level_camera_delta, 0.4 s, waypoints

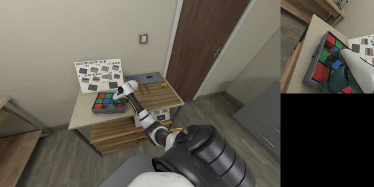R -162 587 482, 0 100 7, -100 -1 8, 59, tips 15 10 125, 24 83 126, 6 84 126, -9 40 65, -21 39 58. Base. Head -40 43. Camera 661, 0 69 72, 100 -1 0

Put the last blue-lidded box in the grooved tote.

R500482500500500500499t500500500i500500500m500500500r500500501l500500501 B500500500
